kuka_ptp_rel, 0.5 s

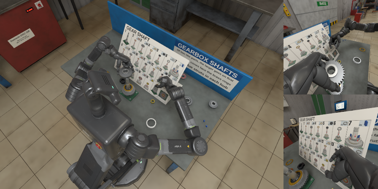R joints 62 45 -56 115 71 -52 62, 462 -24 971, -20 69 -70, 96 27 -1, 18, tips 15 24 124, 15 70 125, 6 44 74, -10 40 66, -22 39 59. L joints 48 45 -10 123 97 -97 30, 356 165 1044, -32 -38 -87, -77 64 1, 59, tips 14 4 125, 14 -96 126, 6 -45 63, -10 -42 56, -22 -42 51. Torso joints 254. Base. Camera -97 -366 1924, 38 33 -86, 65 -76 -1

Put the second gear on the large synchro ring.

R: PTP_REL {A1 -0.15, A2 0.03, A3 -0.06, A4 -0.08, A5 -0.01, A6 0.14, A7 -0.13}
R: GRIP(17.8)
L: PTP_REL {A1 -2.81, A2 -0.95, A3 0.14, A4 0.97, A5 -1.94, A6 0.68, A7 -1.07}
L: GRIP(44.2)
L: SET_thumb({thumb_x 1.2, thumb_y 0.0, thumb_z 0.0})
L: SET_ring({ring_x 0.4, ring_y -1.1, ring_z -0.7})
SET_torso({t1 0.9})
